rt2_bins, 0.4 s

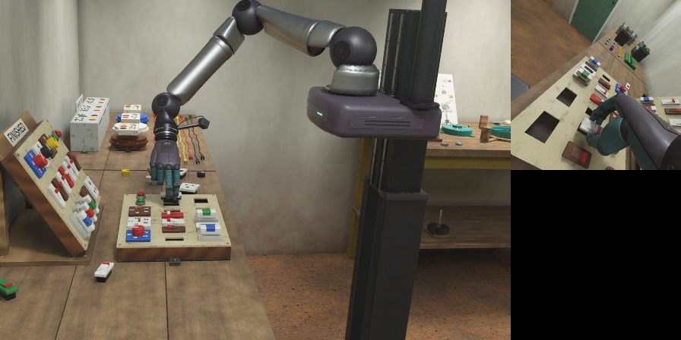R 498 -48 72, 0 0 -100, 0 100 0, 19, tips 15 29 124, 24 62 126, 6 63 124, -10 43 56, -22 42 51. Base. Camera 549 1355 559, -18 -94 -28, -98 17 6

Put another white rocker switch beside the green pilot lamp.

0 127 128 124 127 127 118 244 128 128 128 128 128 128 128 128 128 128 128 128 128 128 128 128 128 128
